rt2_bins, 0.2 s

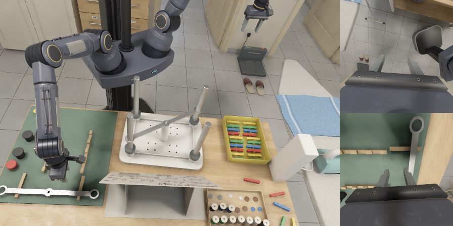R 482 -562 87, -1 1 -100, 87 -50 -1, 40. L 365 505 383, 0 0 -100, -46 -89 0, 65. Base. Camera 981 -544 1061, -44 43 -79, 57 81 13

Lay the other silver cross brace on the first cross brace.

0 140 101 120 128 127 117 162 128 128 128 128 128 128 104 128 128 128
